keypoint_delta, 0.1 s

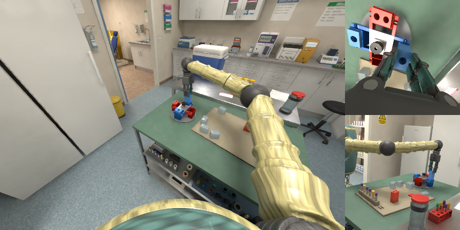R 128 470 843, 10 99 -7, 57 0 82, 32. Base. Head -12 40. Camera 636, 0 64 77, 100 0 0

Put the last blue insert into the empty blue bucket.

R506503495500501520482501494 B500500500 E500500
